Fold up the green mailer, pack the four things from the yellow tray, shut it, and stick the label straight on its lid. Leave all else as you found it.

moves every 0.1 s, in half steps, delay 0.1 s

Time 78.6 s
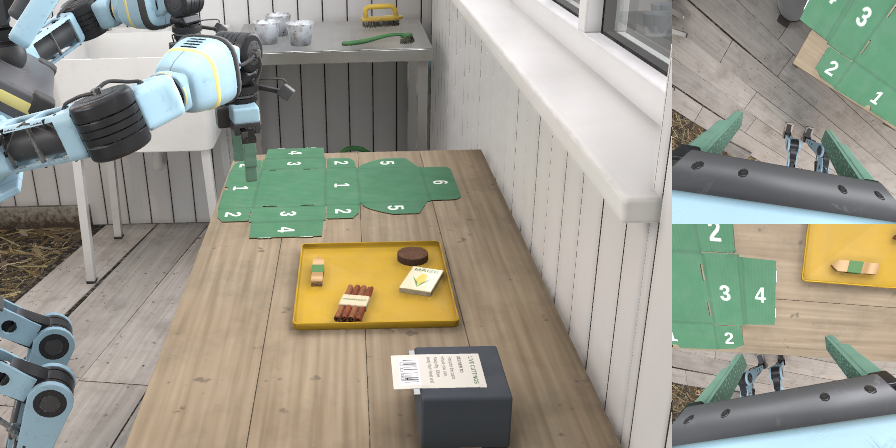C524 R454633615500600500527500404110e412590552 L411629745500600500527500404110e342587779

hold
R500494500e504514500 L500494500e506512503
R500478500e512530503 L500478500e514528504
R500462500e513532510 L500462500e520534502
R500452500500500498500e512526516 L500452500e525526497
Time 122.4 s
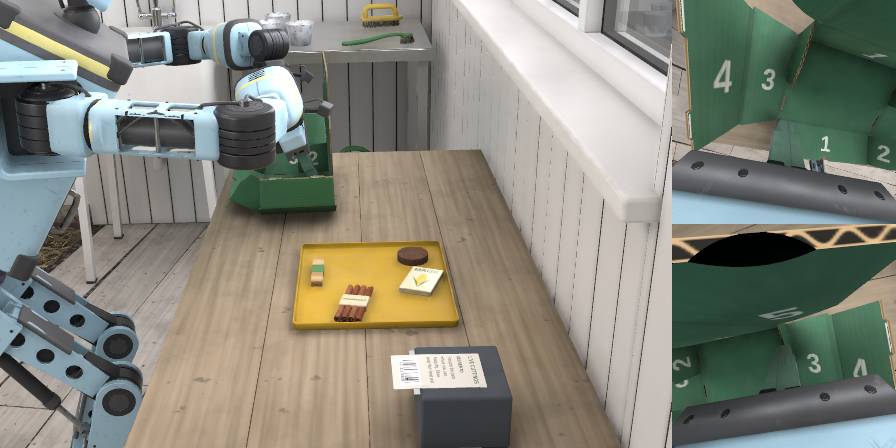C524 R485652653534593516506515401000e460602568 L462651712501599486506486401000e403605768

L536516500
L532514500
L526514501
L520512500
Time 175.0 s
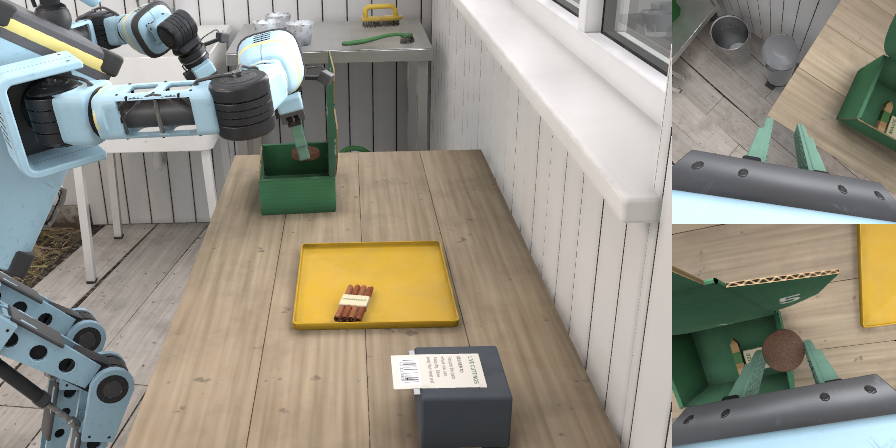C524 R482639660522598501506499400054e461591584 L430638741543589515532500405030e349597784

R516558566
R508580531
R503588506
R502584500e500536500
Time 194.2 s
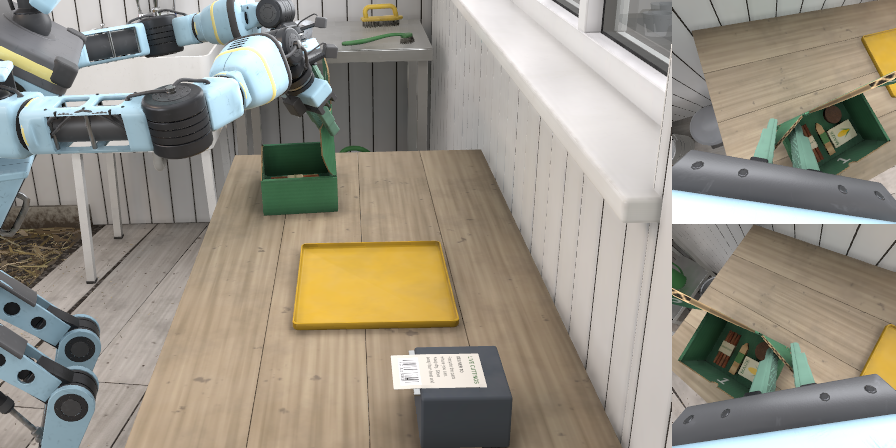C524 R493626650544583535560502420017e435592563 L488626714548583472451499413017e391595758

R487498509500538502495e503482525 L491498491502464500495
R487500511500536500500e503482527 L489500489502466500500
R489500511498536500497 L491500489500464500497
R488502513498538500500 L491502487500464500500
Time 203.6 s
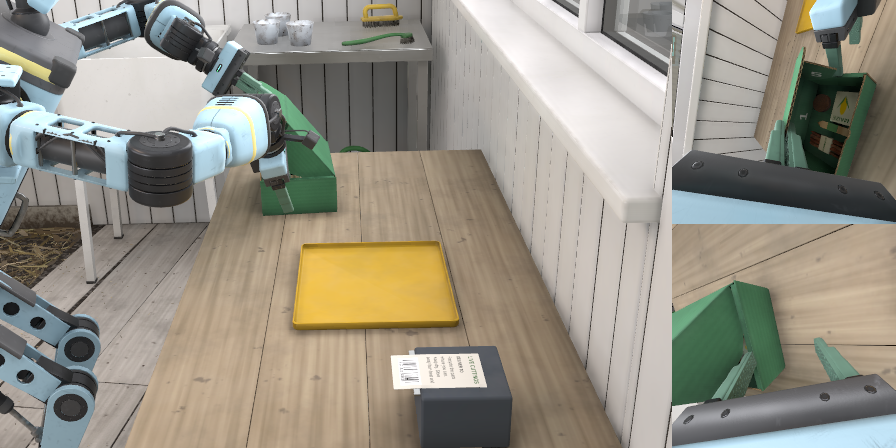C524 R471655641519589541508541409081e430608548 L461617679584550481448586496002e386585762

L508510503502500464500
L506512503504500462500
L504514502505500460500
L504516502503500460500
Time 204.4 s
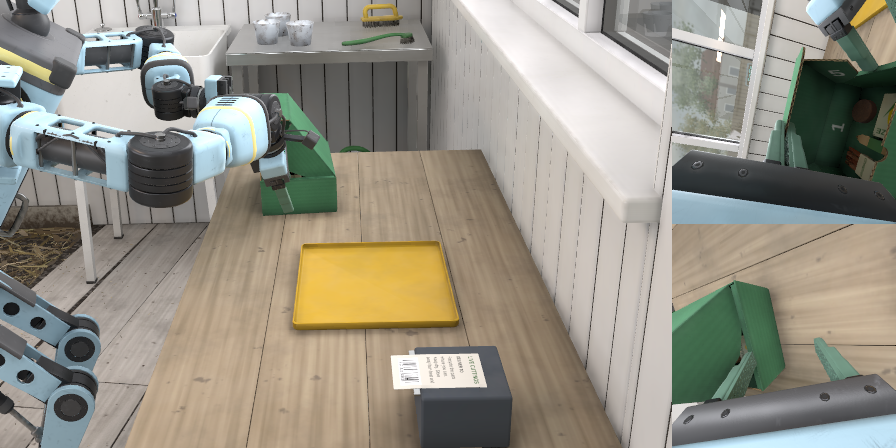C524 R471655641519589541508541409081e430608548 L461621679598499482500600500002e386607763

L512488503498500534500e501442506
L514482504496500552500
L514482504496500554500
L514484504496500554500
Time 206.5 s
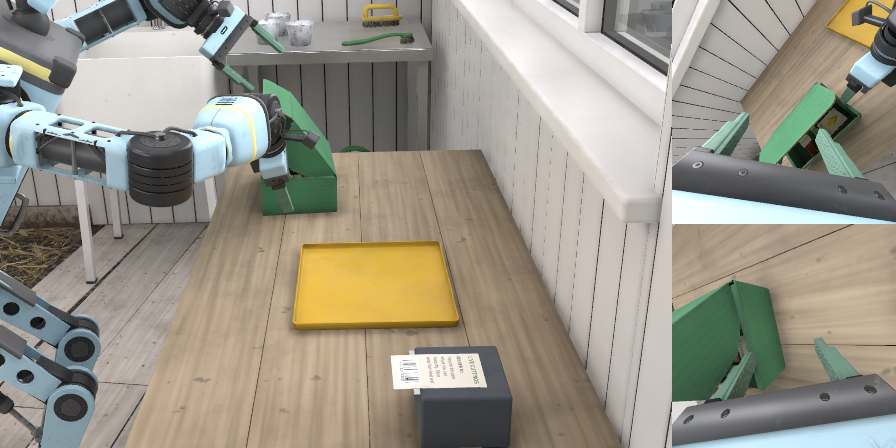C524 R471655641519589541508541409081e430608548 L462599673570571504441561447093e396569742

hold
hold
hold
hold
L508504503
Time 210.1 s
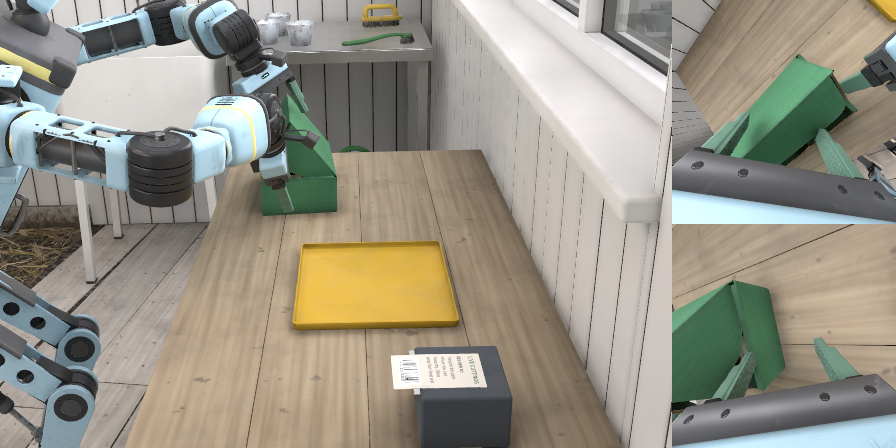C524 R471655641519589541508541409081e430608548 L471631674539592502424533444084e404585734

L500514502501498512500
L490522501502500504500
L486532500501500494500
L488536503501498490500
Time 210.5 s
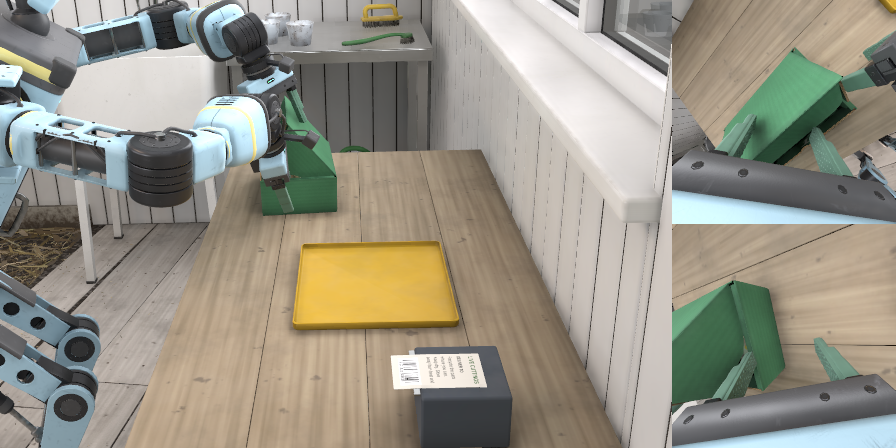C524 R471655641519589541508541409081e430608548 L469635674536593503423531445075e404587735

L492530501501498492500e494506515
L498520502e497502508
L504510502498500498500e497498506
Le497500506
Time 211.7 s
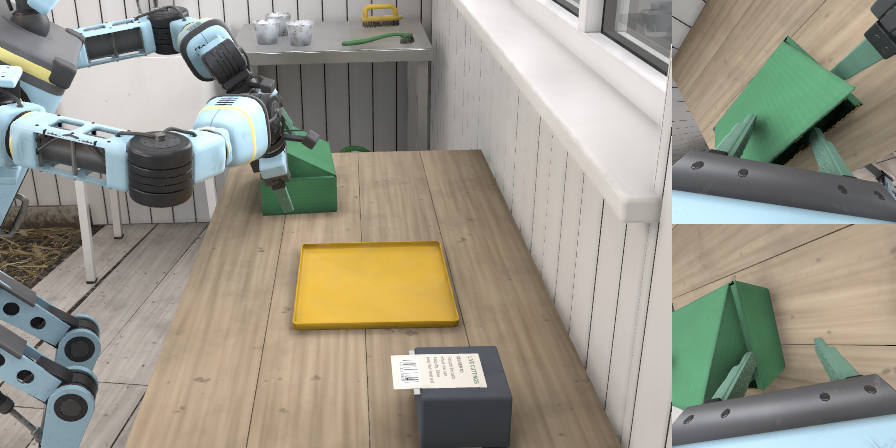C524 R471655641519589541508541409081e430608548 L465644673547588504427541445075e403591739

L498520502498498514500
L496516502498500518505
L490514499497500526500
L484514498495498530500
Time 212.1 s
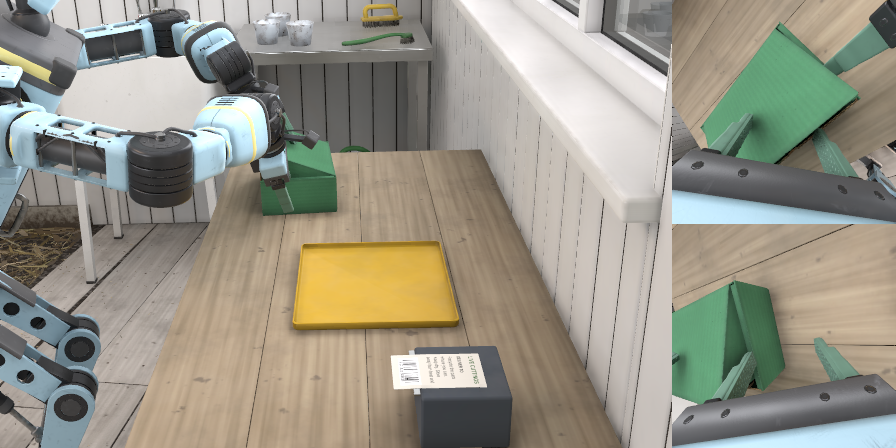C524 R471655641519589541508541409081e430608548 L463646673535594503423531445084e403592737

L482520498495498528500
L484524498498500520500
L488526499499500512500
L494528499
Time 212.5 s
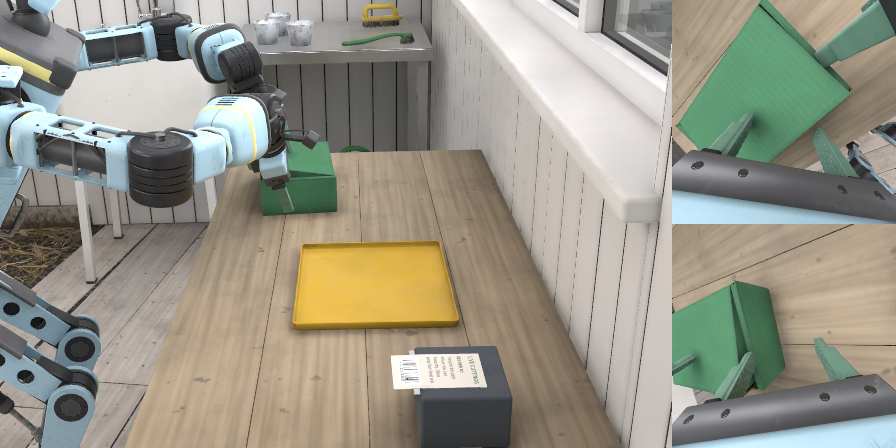C524 R471655641519589541508541409081e430608548 L460650673522598502419519444083e404594736

L496530500e500510502
L498528500e500504500
Le500502500
L502508500
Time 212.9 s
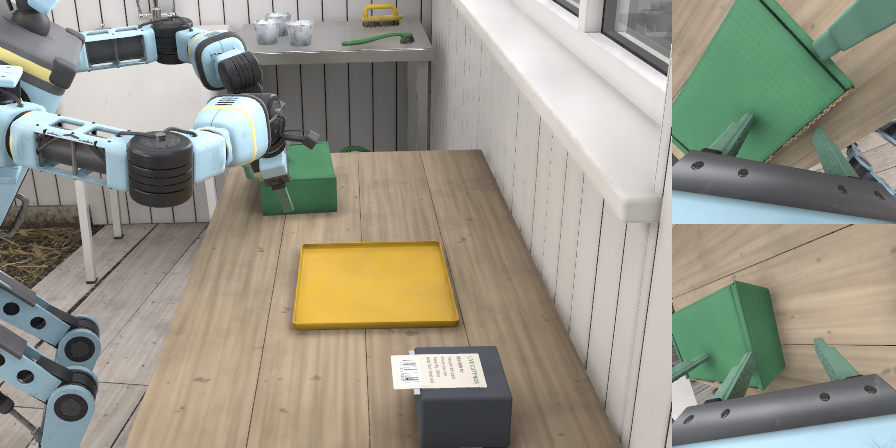C524 R471655641519589541508541409081e430608548 L459654673521598502419519444083e404595736

hold
hold
R502490480482500500500 L502468516
R505444458480496498460 L500432532
R511428425477488489460e490446469 L498414538
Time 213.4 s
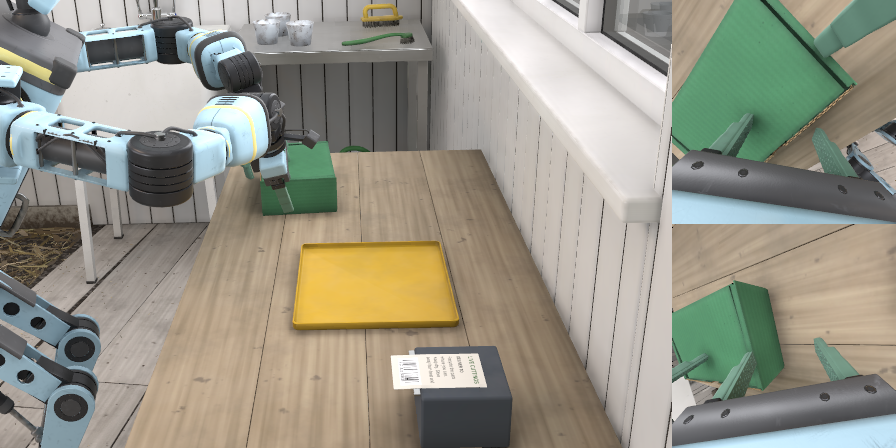C524 R472653638518591537508536407080e430605547 L459650675521598502419518444083e403592739

R513450387472480483500e474454445 L495428530
R520476365470476480500e459470425 L498458516
R525486358472476479500e452482426
R523490356472476479500e444488425
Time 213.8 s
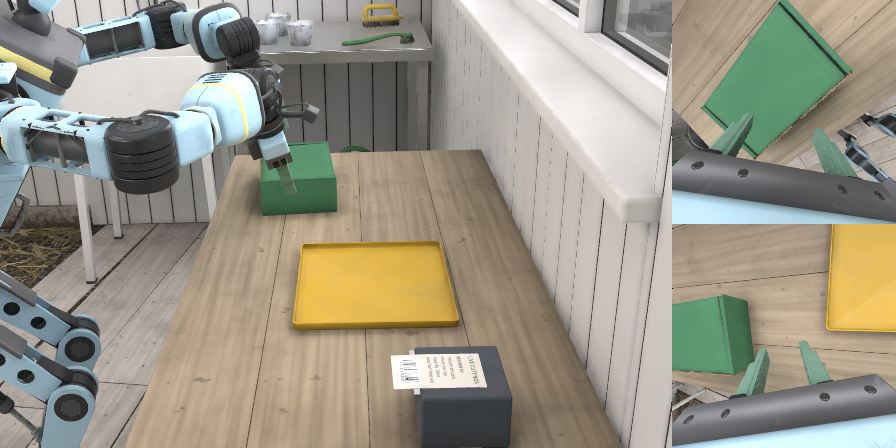C524 R475643614526594523525516405039e422598532 L459637681521598501419518444083e401587742

R523486356472474479500e440490428 L500500500
R521488353472474481500e434494430
R521488351472476481500e429496433
R523488354472476479500
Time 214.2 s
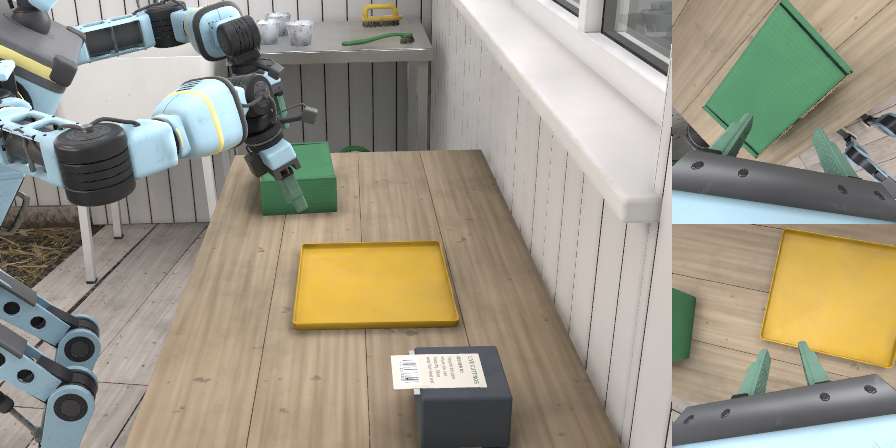C524 R479640582537592510543492410039e407596517 L459637681521598501419518444083e401587742

R523488354472476479500
R523486356472474479500
R523488358472474481500
R523488360472476481500
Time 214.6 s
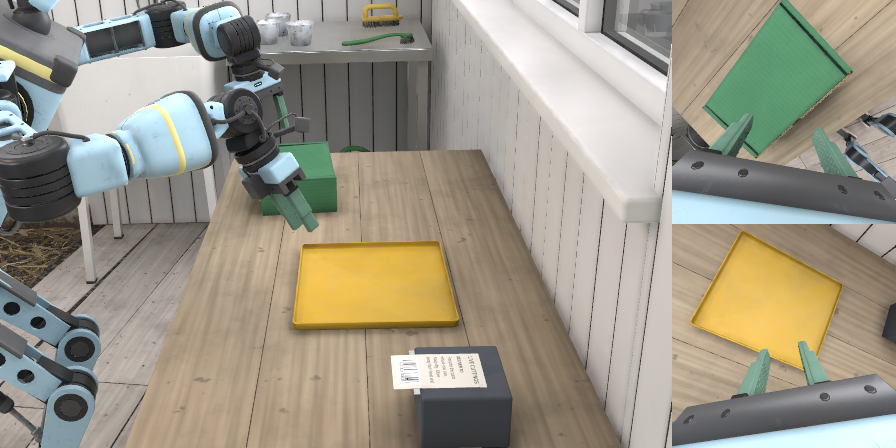C524 R484637551550586500556467424039e391597507 L459637681521598501419518444083e401587742

R522488362472476479500 L500502500
R522488366472474479500
R519488369472474479500
R519488375472476479500
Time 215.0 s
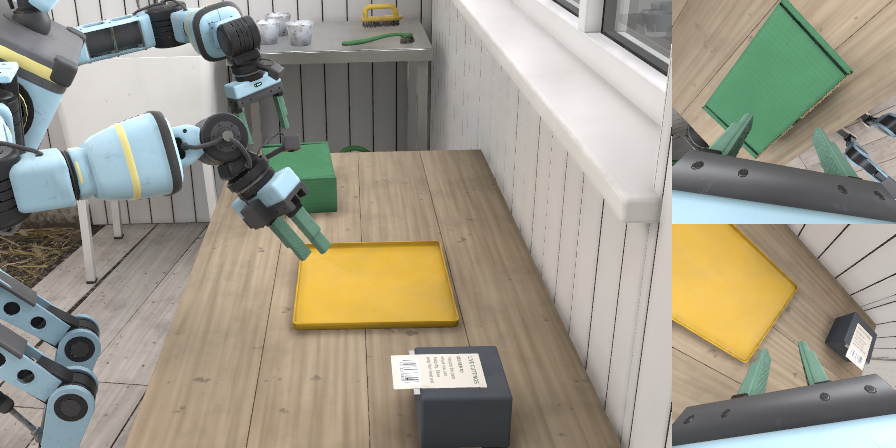C524 R488635521563577494562445444039e379597501 L459637681521598501419518444083e401587742

R518490379472476479500e465504490
R520490384472474479500e475506493
R519492391472474479500e484506496
R521496404474476479500
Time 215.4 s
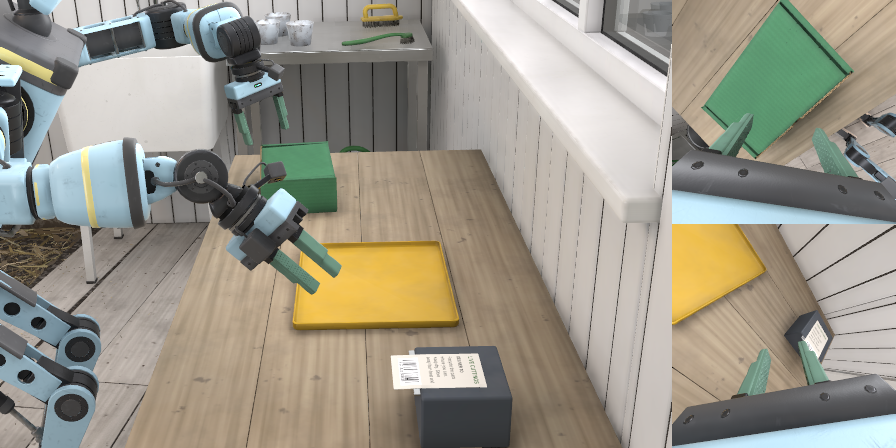C524 R492632495576565492560426469039e373597500 L459638681521598501419518444083e401587742

R524506416476476481500
R530514431478480483500
R535522446482484486500
R537528460485488490500
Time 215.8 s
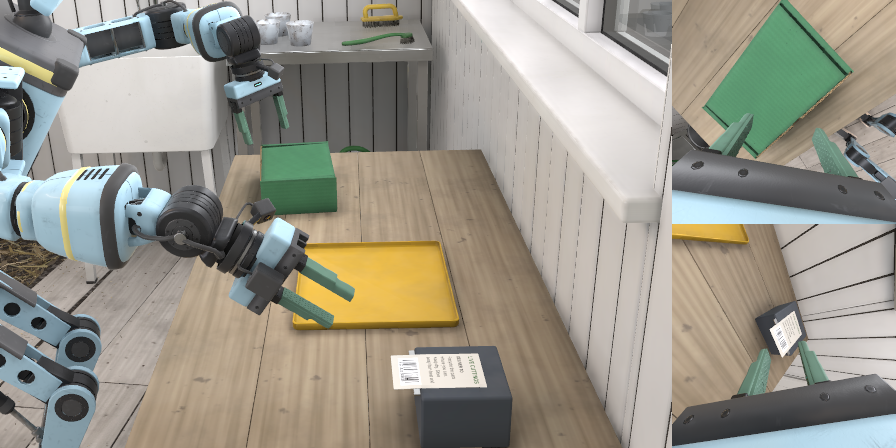C524 R497634478585553495553415491039e378599501 L459637681521598501419518444083e401588742

R541534475e556508519
R534532488e550504518
R519516496e527500511
hold
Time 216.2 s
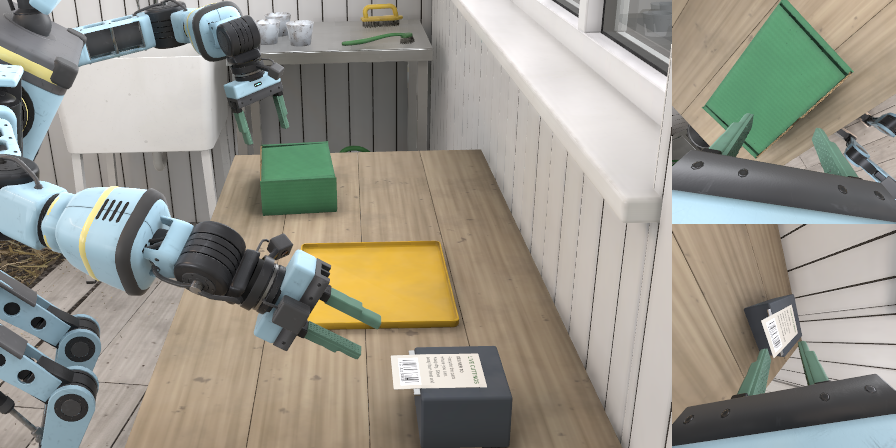C524 R505640473586550496550414497039e388600505 L459638681521598502419518444083e401587742

hold
hold
hold
hold
L498498500
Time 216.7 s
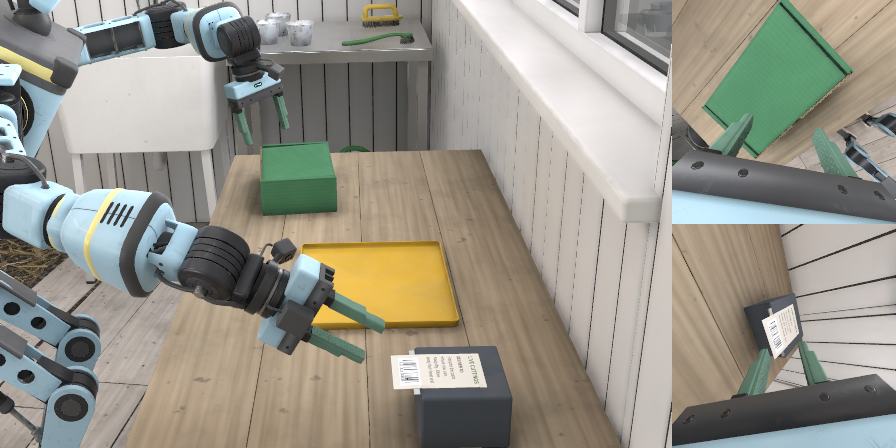C524 R505641473586550495550414497039e388600505 L459638681521598501419518444083e401587742

L496496500
L496498500
hold
hold
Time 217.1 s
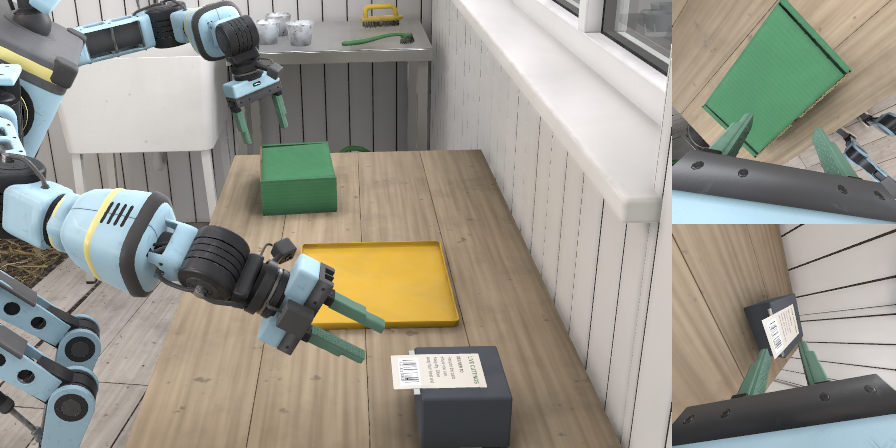C524 R505641473586550495550414497039e388600505 L458637680521598501419518444083e401587742

hold
R508512501499498490488
R514524504500496480500
R514526502500498480500
R510516501500500486500
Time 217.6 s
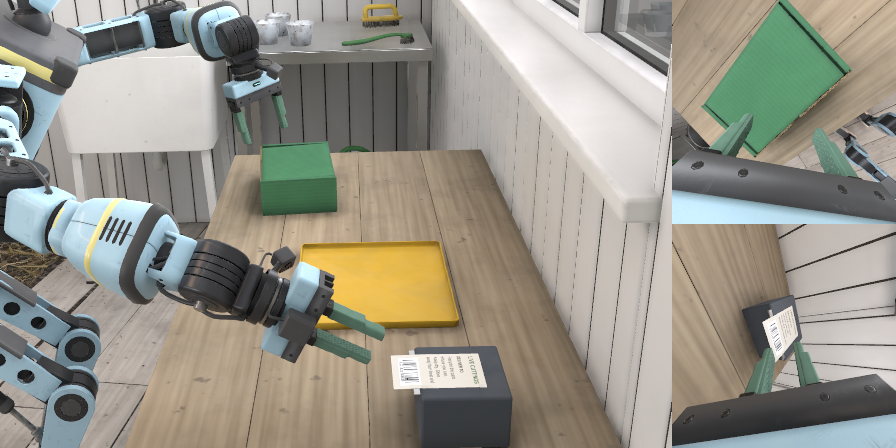C524 R507644473591542497542409498027e389603505 L458637681521598501419518444083e401587742

R508510501499500490500
R510508503499498492500
R513506506499498492500
R512508503499498492500e503544508
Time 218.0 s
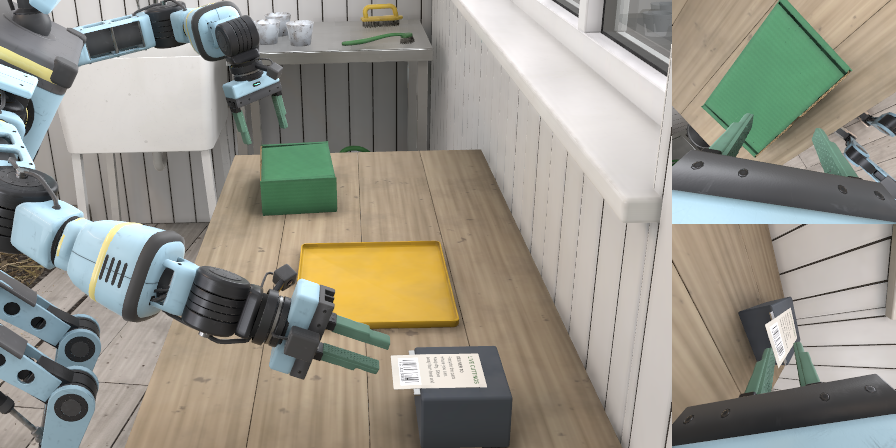C524 R509646473593535497535406499027e390608507 L458637681521598501419518444083e401587742

R507512495501500492500e503550510
R509518489501502494500e514548516
R521518492e529538526
R526510499
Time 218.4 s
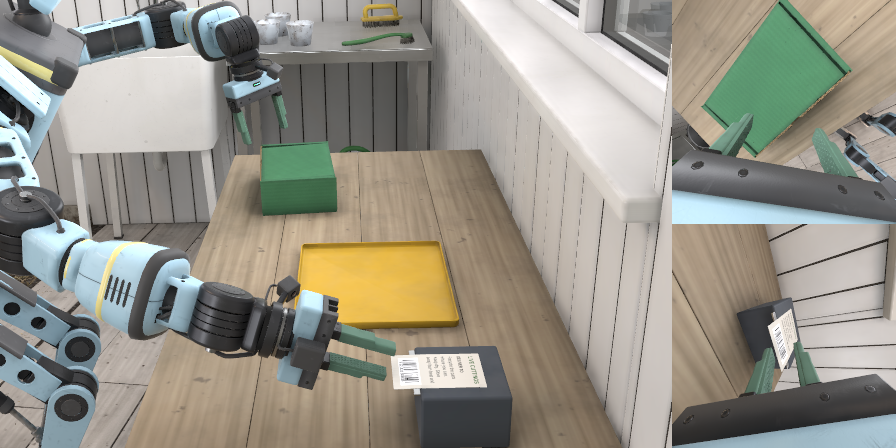C524 R512649473595531497531405499027e394617510 L458637680521598501419518444083e401587742

R522506503
hold
hold
hold
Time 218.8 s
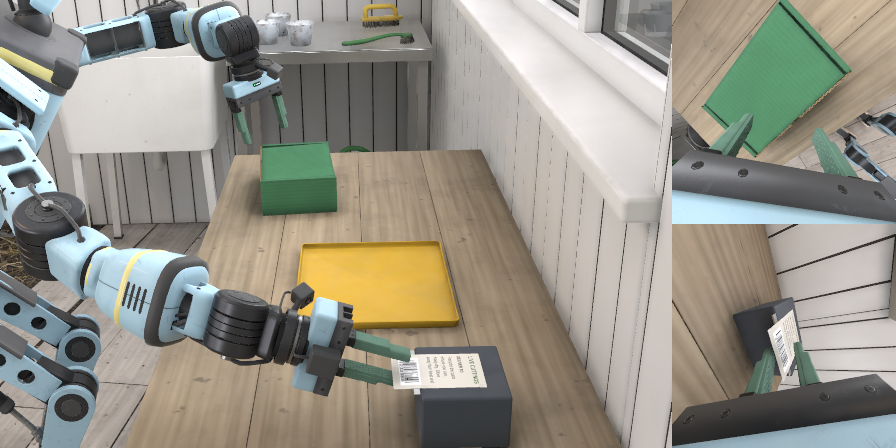C524 R515650473595531497531405499027e397619513 L458637681521598501419518444083e401587742

R500500500500500500472
hold
hold
hold
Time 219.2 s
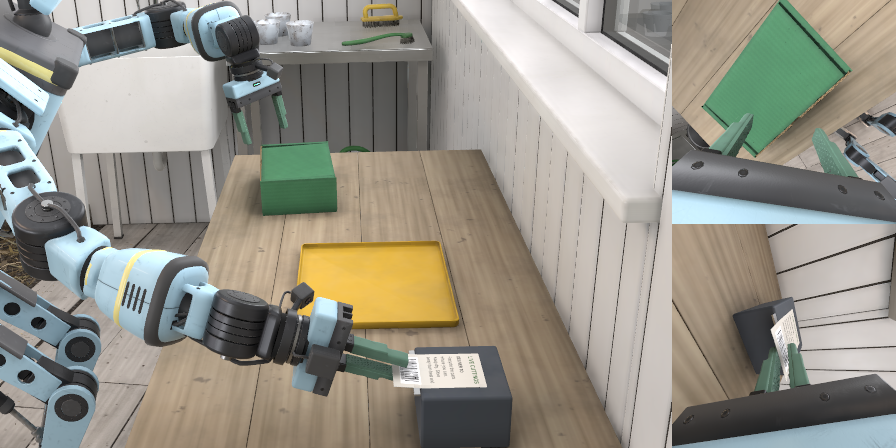C524 R515650473595531497531405499001e398619513 L458637681521598501419518444083e401587742

hold
hold
R484468498e471484476 L533500530492488501460
R470432498 L567500562485476504460
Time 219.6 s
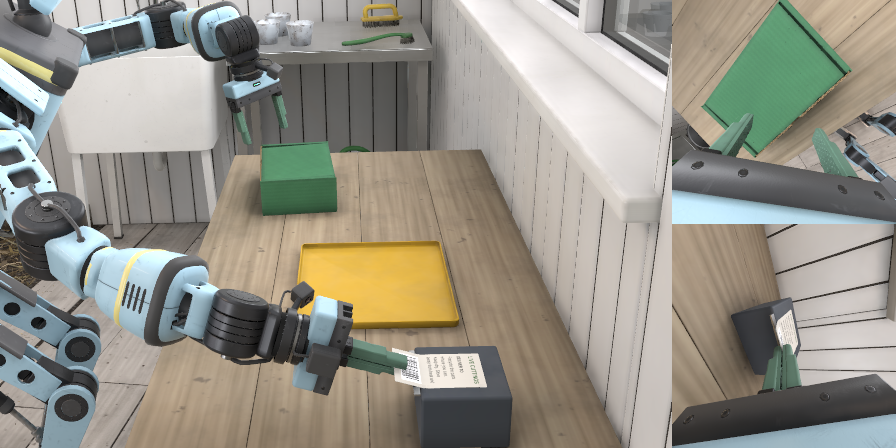C524 R515648473595531497531405499000e396618512 L461637682520598500421516441075e400588743

R459406503 L579500580481470504461
R462414514 L578498576481470504500e502508496
R467440540 L571500567481470504500
R472468567 L558500553484474502500
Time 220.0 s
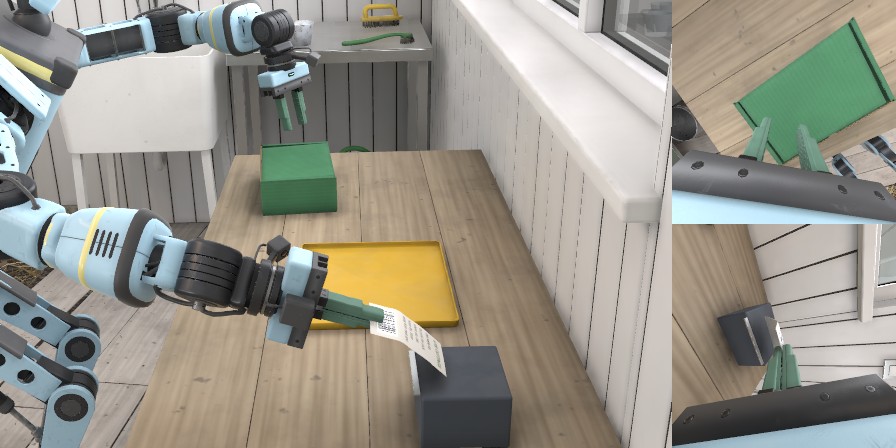C524 R506630477595531497531405499000e382603502 L477637698517598491436504423036e401590742

R481488560 L532502532490484501500
R490494537
R495500522 L502500500
R498500520
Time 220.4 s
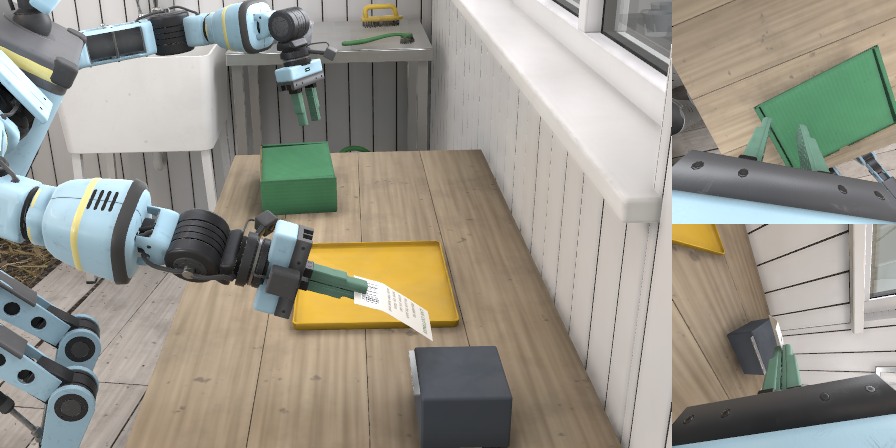C524 R503629486595531497531405499000e377597501 L481637702517598487442500419036e402591741

R498498520
R496498518 L500500500
R494498519
R495500524
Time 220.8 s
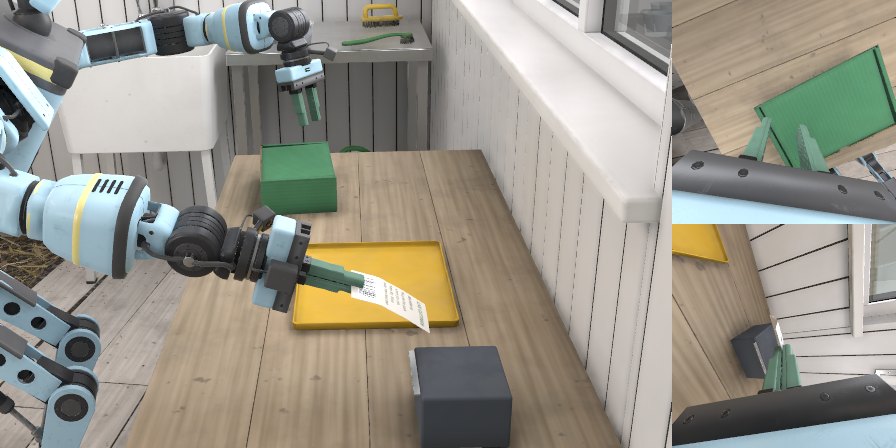C524 R502628490595531498531405499000e376594501 L482638702517598488442500419036e402591741

R497500526500500500500
R497502528e494504497 Le500494498
R494492534e489506493
R493490539e489506495 Le496480498
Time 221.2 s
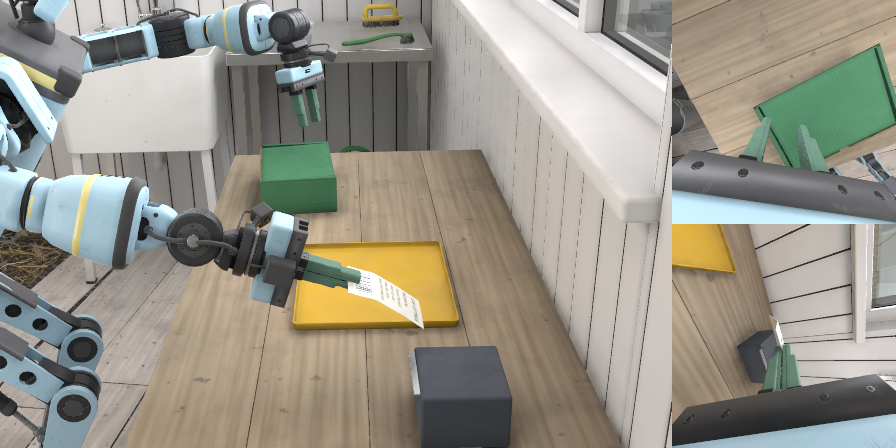C524 R502626495595531499531405500000e375593500 L482636702518598488442500419036e402590741

R490512549
R493508556500500498500
R492498553
R484498569
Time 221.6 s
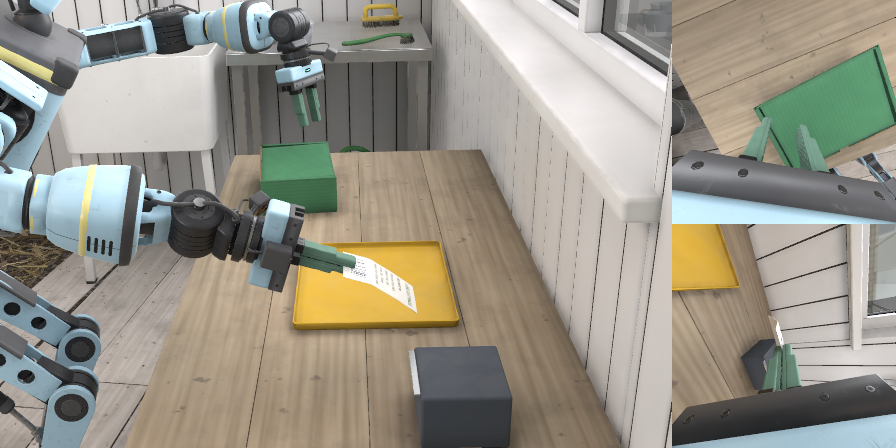C524 R500628505595531499531405499000e373594500 L482638702517598488442500419036e402590741

R479498592500498500500
R476498604
R475498606
R475498608500498500500
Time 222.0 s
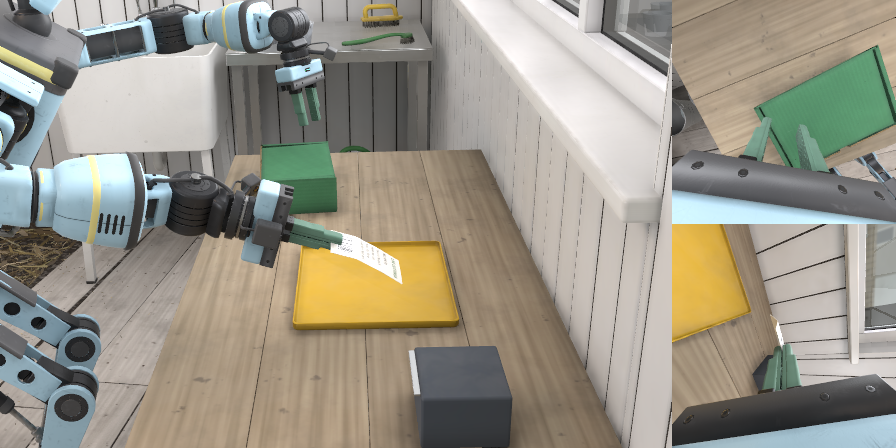C524 R495628526595531499531405500000e373595500 L482638702517598488442500419036e402590741

R477498608
R477498608
R477500608500498502500
R477500606
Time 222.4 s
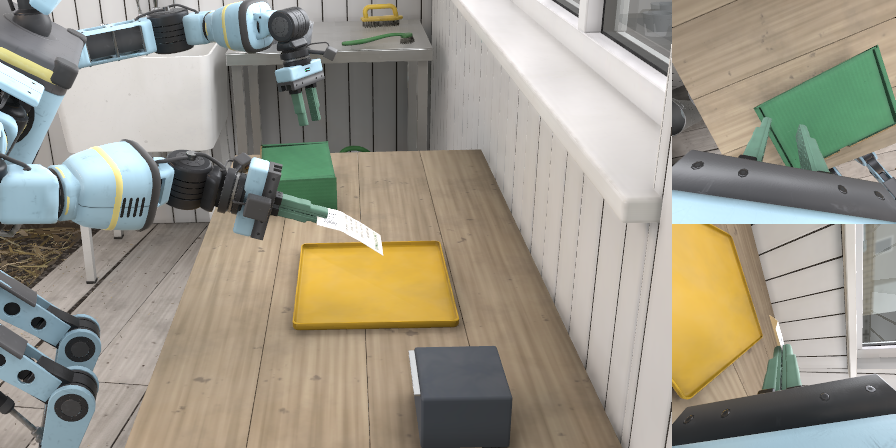C524 R490628550595531500531405500000e379599501 L482638702517598488442500419036e402590741

R475498608500498500500
R475498608e559530525
R477498606500498500500e566532534
R480496604
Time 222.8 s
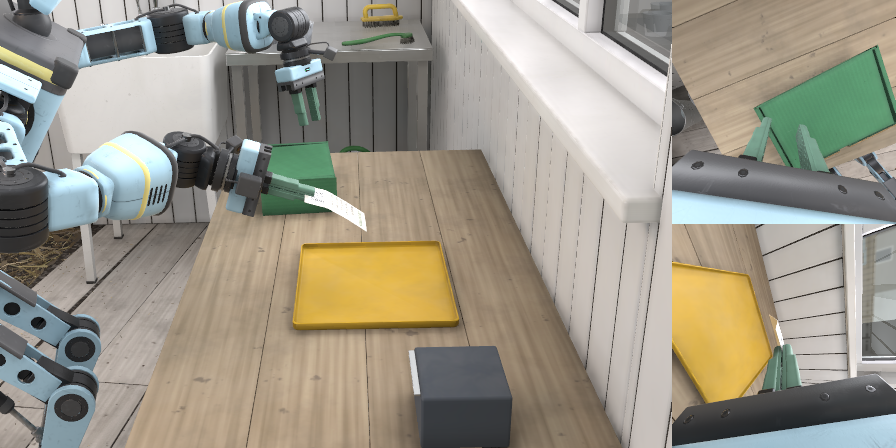C524 R485627573595531502531405500000e392606507 L482637702517598488442500419036e402590741

R478502604500498500500
R478498602
R478498600500498500500
R478498600e572534575
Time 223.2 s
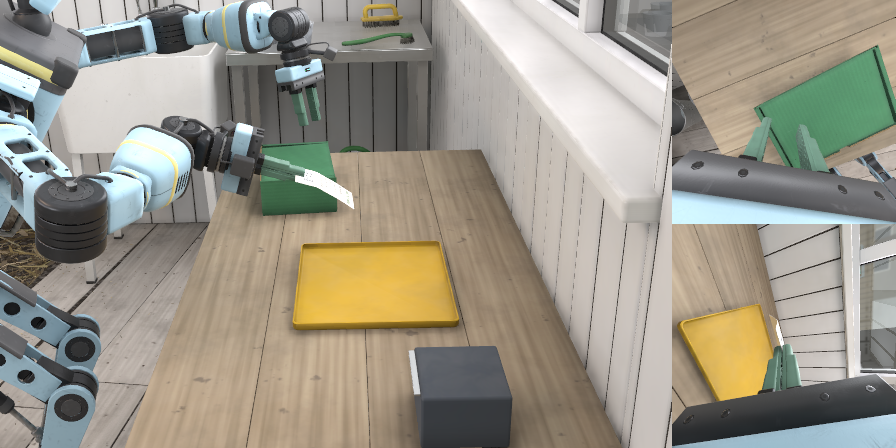C524 R480627595595531503531405501000e407616520 L482638702517598488442500419036e402590741

R478500598500498500500
R479500596
R479498594500498500500
R479498594
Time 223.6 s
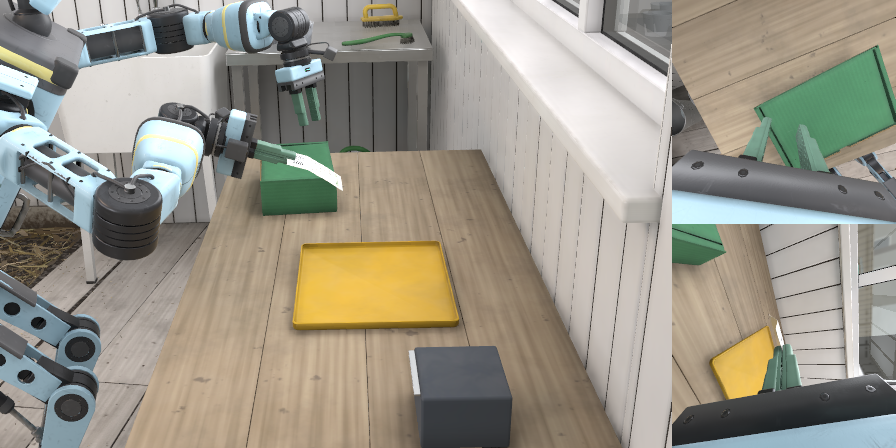C524 R476627616595531504531405501000e421623538 L482638702517598488442500419036e402590741

R479500590500498500500e542514591
R480500586e536508589 Le502506498
R482498584e530508588
R482500582500498500500e522508587
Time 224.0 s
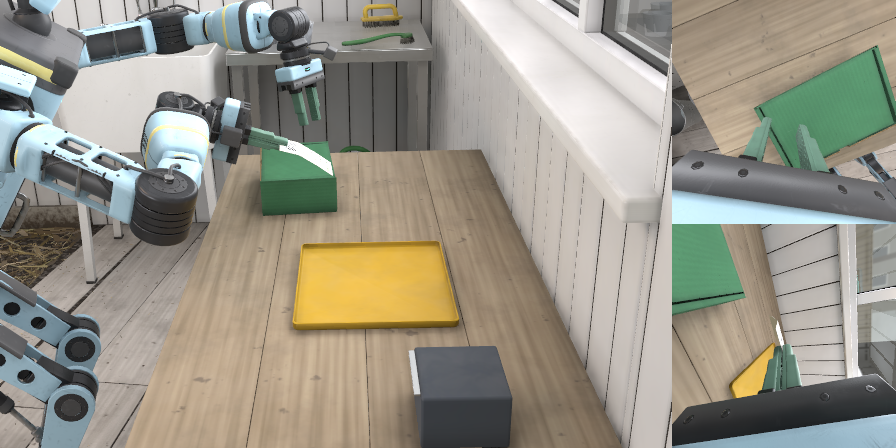C524 R471627638595531505531405502000e429626558 L482638702517598488442500419036e402591741

R482498581e516506582
R483500577500498500500e513504580
R485502573e507504575
R488504571500498500500e504502569
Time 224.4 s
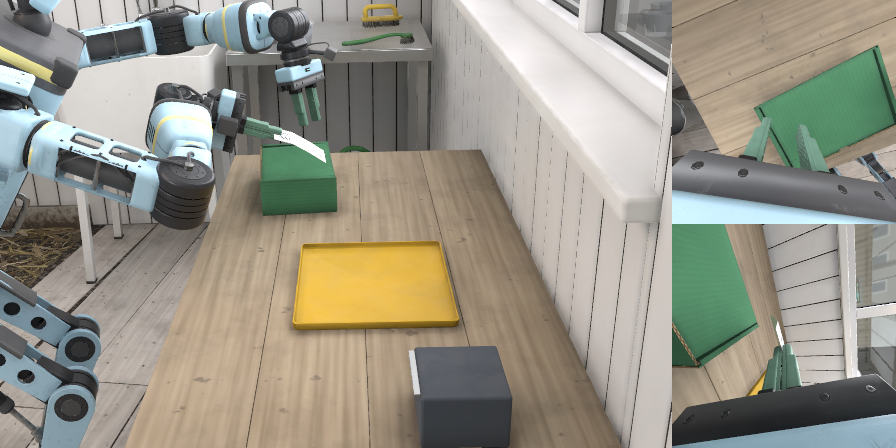C524 R468627652595531506531405502000e432627576 L482638702517598488442500419036e402591741

R490504567
R493508562500498500500
R495508560
R497510556
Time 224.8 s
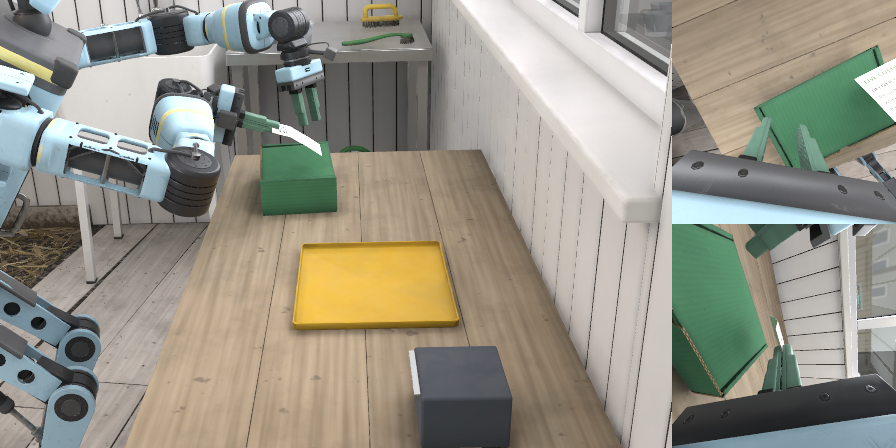C524 R467628666595531507531405503000e431627589 L482638702517598488442500419036e402591741

R498510550
R499512544
R499512540
R502510536
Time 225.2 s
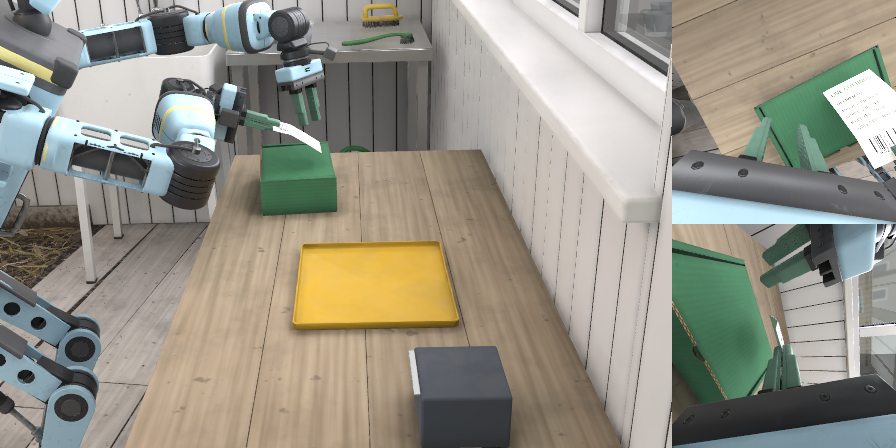C524 R467630676595531506531405502000e430628598 L482637702517598488442500419036e402591741

R500508530
R500506518
hold
hold
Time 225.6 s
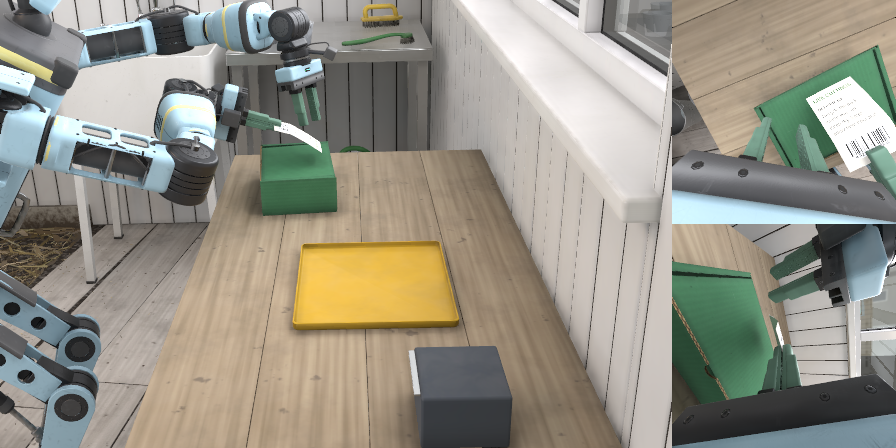C524 R467632680595531507530405503000e429628602 L482637702517598488442500419036e402591741

hold
hold
R500514500e501500494
R502528498
R502532496
